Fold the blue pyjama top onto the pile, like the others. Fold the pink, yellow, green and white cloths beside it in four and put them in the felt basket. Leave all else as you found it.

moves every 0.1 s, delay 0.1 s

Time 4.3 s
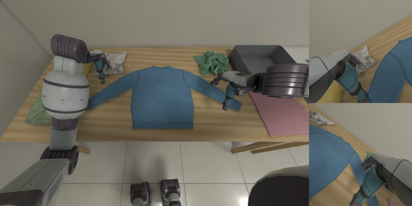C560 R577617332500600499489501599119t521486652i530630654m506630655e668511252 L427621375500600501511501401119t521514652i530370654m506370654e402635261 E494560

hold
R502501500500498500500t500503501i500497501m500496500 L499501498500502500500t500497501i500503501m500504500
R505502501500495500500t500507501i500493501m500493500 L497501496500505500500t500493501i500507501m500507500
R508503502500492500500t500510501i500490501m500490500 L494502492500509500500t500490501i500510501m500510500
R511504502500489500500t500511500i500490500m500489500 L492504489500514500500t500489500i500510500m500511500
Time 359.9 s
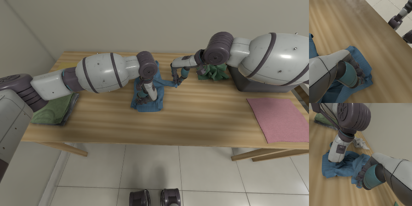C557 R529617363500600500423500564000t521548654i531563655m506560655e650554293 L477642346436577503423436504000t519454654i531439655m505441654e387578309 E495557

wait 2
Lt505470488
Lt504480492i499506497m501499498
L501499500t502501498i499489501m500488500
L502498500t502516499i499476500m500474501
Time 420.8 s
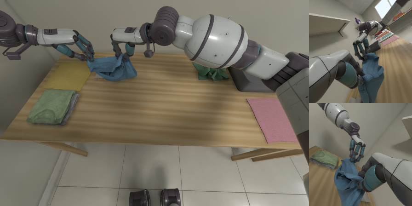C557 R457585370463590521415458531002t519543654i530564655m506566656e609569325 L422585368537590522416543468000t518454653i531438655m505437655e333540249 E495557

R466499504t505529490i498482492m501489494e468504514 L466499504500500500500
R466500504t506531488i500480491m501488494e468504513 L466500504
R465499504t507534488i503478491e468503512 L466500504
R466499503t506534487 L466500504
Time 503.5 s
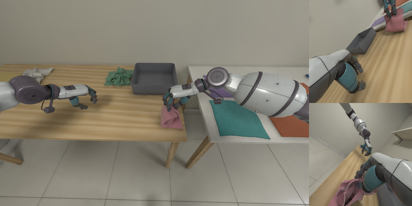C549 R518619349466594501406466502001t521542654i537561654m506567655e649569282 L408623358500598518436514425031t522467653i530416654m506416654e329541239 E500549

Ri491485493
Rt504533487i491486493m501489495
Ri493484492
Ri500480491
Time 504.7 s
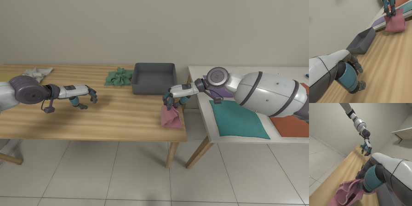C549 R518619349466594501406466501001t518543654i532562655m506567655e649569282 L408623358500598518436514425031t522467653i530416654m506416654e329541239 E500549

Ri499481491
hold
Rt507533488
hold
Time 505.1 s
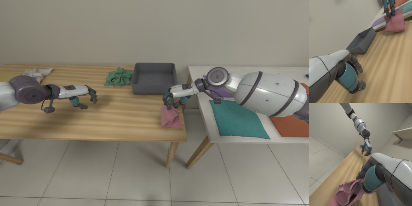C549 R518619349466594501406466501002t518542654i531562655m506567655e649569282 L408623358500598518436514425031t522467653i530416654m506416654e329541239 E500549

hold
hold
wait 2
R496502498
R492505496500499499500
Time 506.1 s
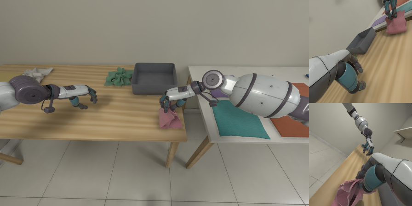C549 R514622347468595500405468501001t518543654i532562655m506567655e647571284 L408623358500598518436514425031t522467653i530416654m506416654e329541239 E500549

R503517494
R505518495500500499500e502502496
R506518496e503500496
R507517497500500499500e502503495
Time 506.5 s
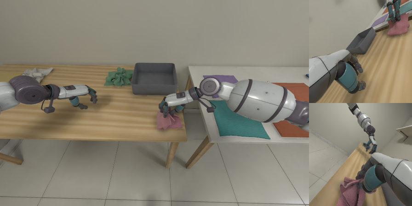C549 R514629344470595500405470501001t518543654i532562655m506567655e647572283 L408623358500598518436514425031t522467653i530416654m506416654e329541240 E500549

R509517497500500499500e503504493
R511516498500500499500
R512516499500500499500
R512515499500500499500
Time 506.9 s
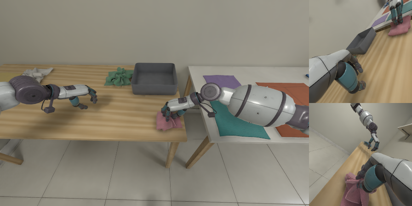C549 R518637343471596501404471501002t518542654i532562655m506567655e648574281 L408623358500598518436514425031t522467653i530416654m506416654e329541240 E500549

R511515499
R511515500
R510513500
R507510500
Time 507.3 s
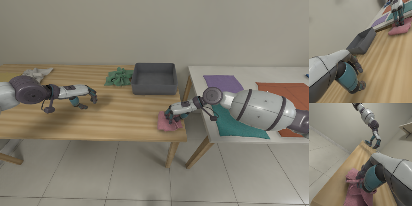C549 R523643343472596501404472501002t518542654i532562655m506567655e649575278 L408623358500598518436514425031t522467653i530416654m506416654e329541240 E500549

R503506500
hold
hold
R501500501
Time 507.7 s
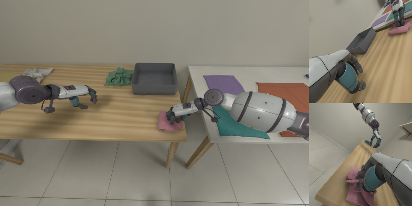C549 R525645343472596501404472501002t518543654i532562655m506567655e650576276 L408623358500598518436514425031t522467653i530416654m506416654e329541240 E500549

R501497501
R501494502 L500500500
R501492503500500501500
R501494504500499502500
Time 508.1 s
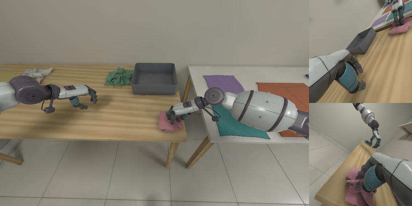C549 R525643343472596501404472501002t518542654i532562655m506567655e650576276 L408623358500598518436514425031t522467653i530416654m506416654e329541240 E500549

R501498504500497502500
R502500505499497501500
R503501505500497501500
R504501505500496501500
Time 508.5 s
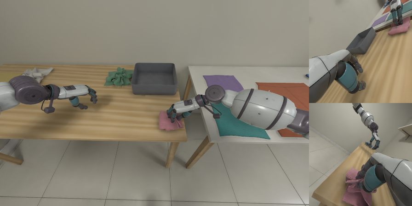C549 R526642345469595499405469498001t518543654i532562655m506567655e649576277 L408623358500598518436514425031t522467653i530416654m506416654e329541239 E500549

R505500504500496501500e498500504
R504500504500497502500e498500504
R504500504500497502500
R503500504500496501500
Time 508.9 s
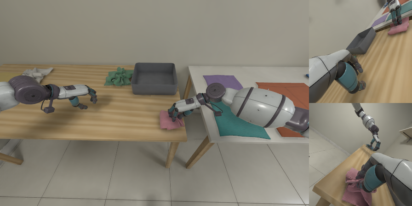C549 R527642347467594498406467493001t519543654i532562655m506567655e649577278 L408622358500598518436514425031t522467653i530416654m506416654e329541239 E500549

R502500503500496501500
R501503502499498502500
R501505500499499502500
R501506500500499502500
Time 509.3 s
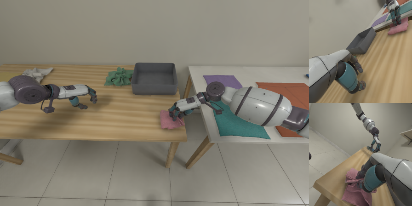C549 R528642348465594496407465489001t519543654i532562655m506567655e648578279 L408622358500598518436514425031t522467653i530416654m506416654e329541239 E500549

R501506500500499502500
hold
hold
hold
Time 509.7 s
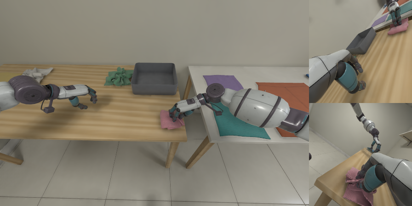C549 R528644348463593495408463488001t519543654i532562655m506567655e647580278 L408622358500598518436514425031t522467653i530416654m506416654e329541239 E500549

hold
R501501500t505529489i497484493m500491495
R501500500t504512495i498500498m500502498
R502500500t503493499i499517500m500512499
R502500500t502487500i498517500m501512499
R502499500t503484500i498521499m500517500
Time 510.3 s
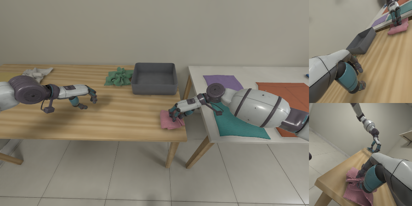C549 R529644347463593495408463488006t519543653i531567655m506571654e647580278 L408622358500598518436514425031t522467653i530416654m506416654e329541239 E500549

R502499500t501489500i498515499m500515500
R502499500t500497500i499507500m500513501
R502499500i500501501m500503501
Rt500504500i500502500m500501500
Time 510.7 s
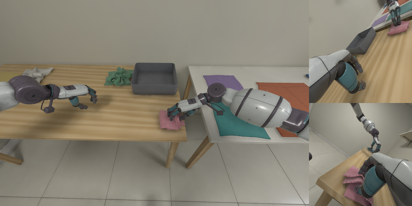C549 R530643347463593495408463488041t522528653i529588654m506590654e648580277 L408622358500598518436514425031t522467653i530416654m506416654e329541239 E500549

R501499500t500508499i500499500m500497500
R502499500t501512498i500496499m500496499
R502499500t501514497i500492499m500495499
hold
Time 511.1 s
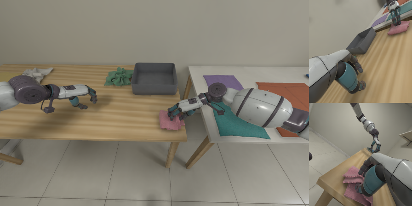C549 R531643347463593495408463488032t522536652i529587654m506589654e648579277 L408622358500598518436514425031t522467653i530416654m506416654e329541239 E500549

Rt500503500i500498500
Rt499498501i500501500
Rt499495502i500502501m500500501
hold
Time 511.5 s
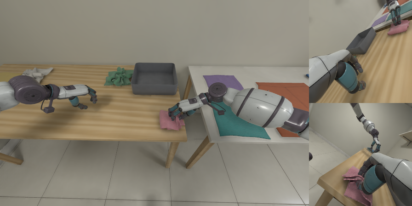C549 R531643347463593495408463488020t522543651i529582654m506585653e648579277 L408622358500598518436514425031t522467653i530416654m506416654e329541239 E500549

Rt500497501i500501501
Rm500499500
Rt500498501
R503498500
R507495500500500499500
R508491500500500497500
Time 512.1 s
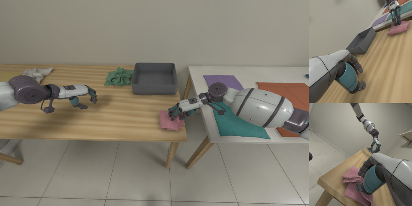C549 R531643347463593495408463488026t522538653i529584655m506585654e648579277 L408622358500598518436514425031t522467653i530416654m506416654e329541239 E500549

R508487500500500496500m500499500
R505485500501500495500
R501485500501500494500t500494500e503484504
R497485499501500493500t500492500i500502500m500502500
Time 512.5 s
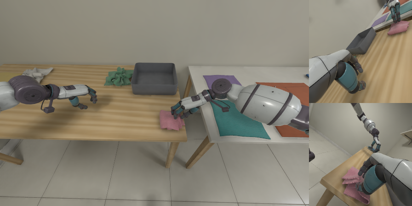C549 R535638348468595496406468488026t522538653i529584655m506584654e650575276 L408622358500598518436514425031t522467653i530416654m506416654e329541239 E500549

R496484500501500493500
R496487499500500494500
R497489501500500496500
R498494500500500498500
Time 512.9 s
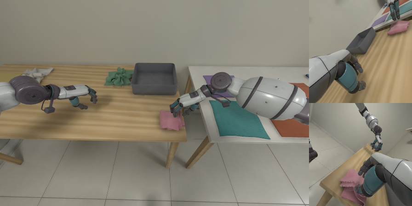C549 R534632348478597498403477487035t521530653i529586655m506586654e650570279 L408623358500598518436514425031t522467653i530416654m506416654e329541239 E500549

hold
hold
R499500498500502500500
R499500497500505500500t500497500i500503500m500503500
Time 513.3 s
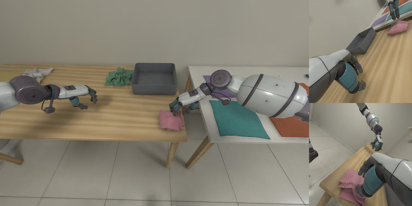C549 R533631348479598498403479487036t521530653i529586655m506586654e650569280 L408623358500598518436514425031t522467653i530416654m506416654e329541239 E500549

R499500495500507500500
R499500493500509500500
R498500492500510500500
R498500493500510501500
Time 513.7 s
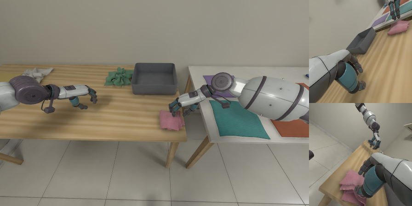C549 R533631346480598499402480497041t521528653i529589655m506589654e652568277 L408623358500598518436514425031t522467653i530416654m506416654e329541239 E500549

R499500494500510501500
R500501494501510500500
R499501493501510500500
R499501493500510501500e507492491
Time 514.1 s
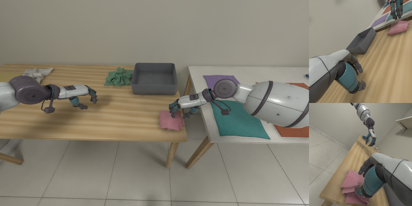C549 R532631343480598503403480512041t521527653i529589655m506589654e655566272 L408623358500598518436514425031t522467653i530416654m506416654e329541239 E500549

R500501493500510501500
R500501494500509500500
R500502494500509500500
R499503495500510500500
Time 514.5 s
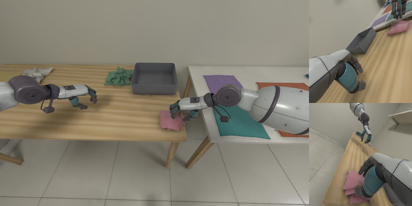C549 R532631340480598505406479526041t521527653i529589655m506589654e658563268 L408622358500598518436514425031t522467653i530416654m506416654e329541239 E500549

R500503494500510500500
R500502494500510500500
R500502495501510500500
R500503495501510500500
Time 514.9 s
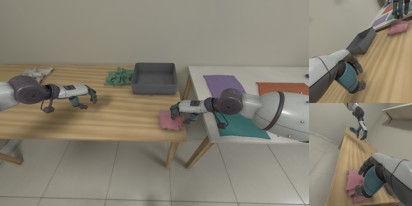C549 R532632338481598508411480540041t521527653i529589655m506589654e660563265 L408622358500598518436514425031t522467653i530416654m506416654e329541239 E500549

R500504495500510500500
R500504495500510500500
R501504496500510500500
R501505496501509500500
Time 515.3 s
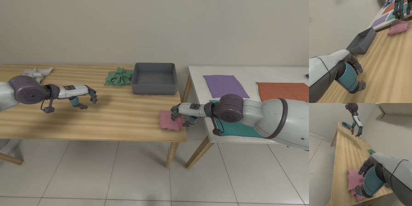C549 R532634336483598511418480553041t521527653i529589655m506589654e661565262 L408622358500598518436514425031t522467653i530416654m506416654e329541239 E500549

R501511496501507500500
R502516495500504500500
R502518497
R502517499
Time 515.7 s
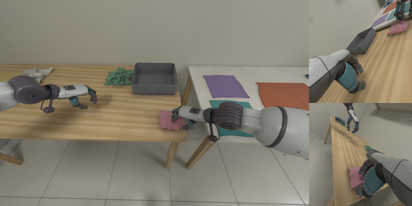C549 R533638334484598513424479561041t521527653i529589655m506589654e661568259 L408622358500598518436514425031t522467653i530416654m506416654e329541239 E500549

R501511499
hold
hold
hold
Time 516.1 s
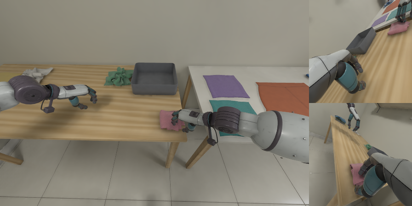C549 R533642334484598513424479561041t521527653i529589655m506589654e661570258 L408622358500598518436514425031t522467653i530416654m506416654e329541239 E500549

R500503500
R500506500
R500509500
R500510500
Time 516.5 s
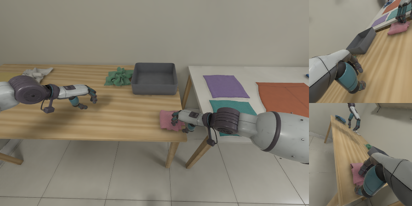C549 R533644334484598513424479561041t521527653i529589655m506589654e660571258 L408622358500598518436514425031t522467653i530416654m506416654e329541239 E500549

R500509500
R500507500
R500505500
Rm500500501
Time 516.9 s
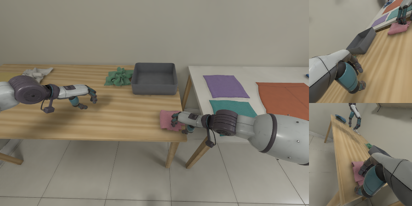C549 R533647334484598513424479561041t521527653i529589655m506589654e660572258 L408622358500598518436514425031t522467653i530416654m506416654e329541239 E500549

hold
Rt500499500
Rt500502500i500497500m500499500
R499503501t500505500i500494500m500495500
hold
R498503502t500504500i500494500m500495500
R498503502t500504500i500494500m500495500
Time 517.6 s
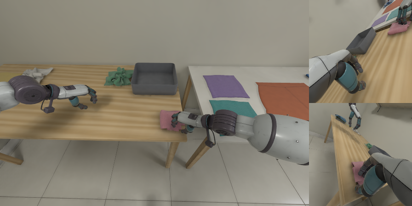C549 R533647334484598513424479561034t521531653i529584655m506586654e660573258 L408622358500598518436514425031t522467653i530416654m506416654e329541239 E500549

R498503502t500504500i500494500m500495500
R499503502t500504500i500494500m500496500
R499503502t500504500i500494499m500496500
Rt500504500i500493499m500496500e499499503
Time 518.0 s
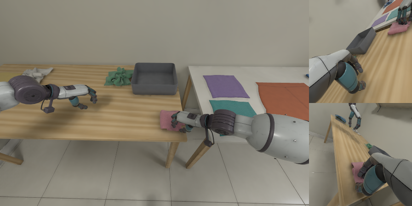C549 R532647335483598514424479561024t521535653i529578655m506581654e659573259 L408622358500598518436514425031t522467653i530416654m506416654e329541239 E500549

R499504501t500504500i500494500m500496501
R499504502t500504500m500496501
R499504502t500504500i500495500m500496500
R499504502t500505500i500494500m500496501
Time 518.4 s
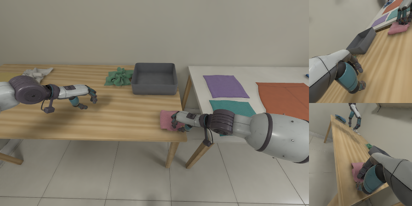C549 R531648336483598514424478561014t522540653i529571655m506577654e659574260 L408623358500598518436514425031t522467653i530416654m506416654e329541240 E500549

R499504502t500505500i500494500m500501501
R499505502t500505500i500493500
R499505502t500505500i500493499
R499505502t500505500
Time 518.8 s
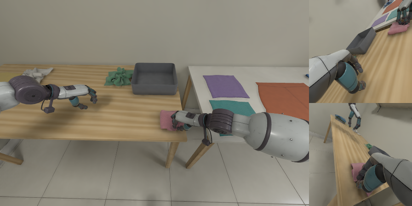C549 R530648336483598514424478561005t521545653i530566656m506574654e658574261 L408623358500598518436514425031t522467653i530416654m506416654e329541240 E500549

Rt500506500
Rt500507499i500497499
Rt500508499i500498499
Rt501509497i500494498m500501501
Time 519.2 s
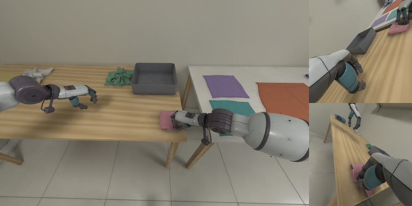C549 R530648337484598514424478561001t521547654i530564655m506573653e658575262 L408622358500598518436514425031t522467653i530416654m506416654e329541240 E500549

Rt502519493i499487495m500498499
Rt504527488i499480491m500494498
Rt504527488i499479491m500494498
Ri500479491
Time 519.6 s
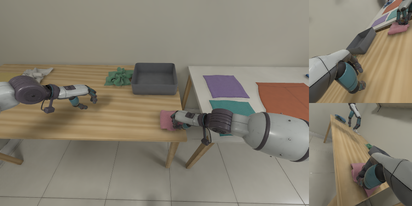C549 R530648337483598514424478561000t519554652i528563655m506571652e658575262 L408622358500598518436514425031t522467653i530416654m506416654e329541240 E500549

hold
hold
hold
R500502500
R499498500
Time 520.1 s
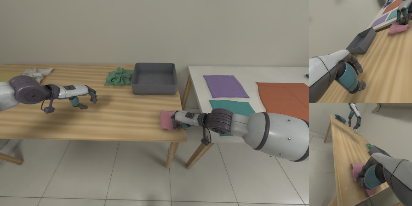C549 R530648337484598514424479561000t518555652i530562655m506568651e658575262 L408622358500598518436514425031t522467653i530416654m506416654e329541239 E500549

R499494501
R497487501
R495482501
R493480501499499499500
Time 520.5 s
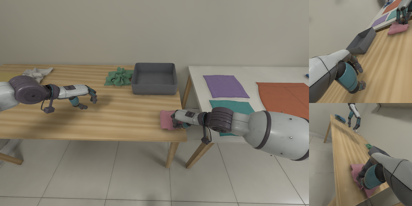C549 R529645337484598513424479561000t518555652i530562655m506568651e658574262 L408622358500598518436514425031t522467653i530416654m506416654e328541239 E500549

R491482501499498499500
R489482501499497498500
R487483501498497498500e494494517
R485483501498497498500
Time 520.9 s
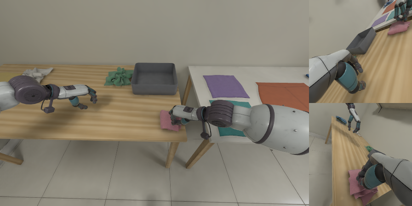C549 R526637337485598512422481559000t518555652i530562655m506568651e657572266 L408622358500598518436514425031t522467653i530416654m506416654e329541239 E500549

R484485501498497498500i499483491
R483486501498497498500
R483486501498496498500
R483487501499496497500t505517493i500487494m500500501
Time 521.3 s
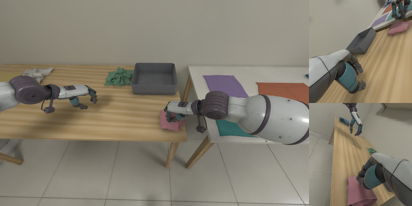C549 R519631337488599508419485556000t518556651i530563655m506568651e653571274 L408623358500598518436514425031t522467653i530416654m506416654e329541239 E500549

R483488500498496497500t504509496i500492496m500502501
R482488500498496497500t503501499i500497499m500504502
R482489501498496497500t502497500i499500500m500505502
R484492501498496498500t501497500
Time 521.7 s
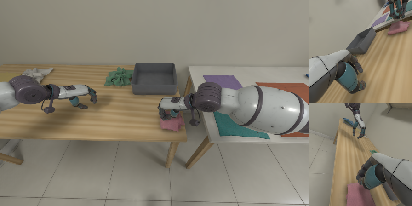C549 R512625337492599505415490552000t519556651i531565655m506571653e647571283 L408623358500598518436514425031t522467653i530416654m506416654e329541239 E500549

R488494500499497499500i500499500
hold
Rt502500500
R500500500500500500500
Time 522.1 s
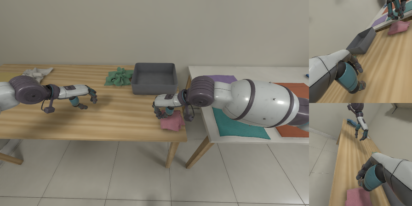C549 R507623337494600504413493548000t518552651i531565655m506574654e643571289 L408623358500598518436514425031t522467653i530416654m506416654e329541239 E500549

Rt501495501i500501500m500498500
Rt501491501i500509500m500497500
R502501500500499501500t501488501i500512500m500501500
R506500499500497502500t501488501i500515501m500505500
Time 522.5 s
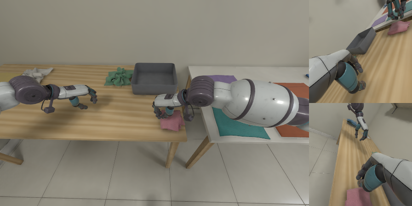C549 R507623337494600504413493548001t519548652i531566655m506573654e643571289 L408623358500598518436514425031t522467653i530416654m506416654e329541239 E500549

R510500499501495503500t501488501i499512500m500509500e511492489
R512501499501493504500t501489501i499510500m500511501
R513501499501492504500t501489500i499510499m500511500
R513501500501493505500t500489500i500510500m500511500
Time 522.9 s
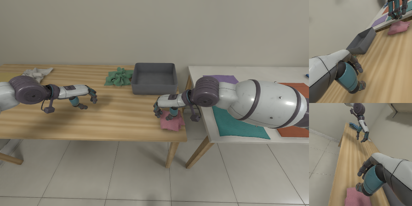C549 R511623337489599504410489542027t520534653i530583655m506581654e647569285 L408623358500598518436514425031t522467653i530416654m506416654e329541239 E500549

R512502500501493505500t501490500i500510500m500511500
R512502499501493505500
R511502499500493504500
R512503500500493504500
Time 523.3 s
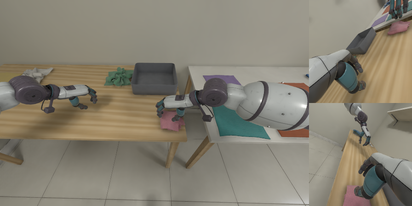C549 R515623336482598504407482531052t521522653i530594655m506594655e652567278 L408623358500598518436514425031t522467653i530416654m506416654e329541239 E500549

R511503500501493505500
R511503500501493505500
R511503500501493504500e505499492
R510503500501493504500e504499493
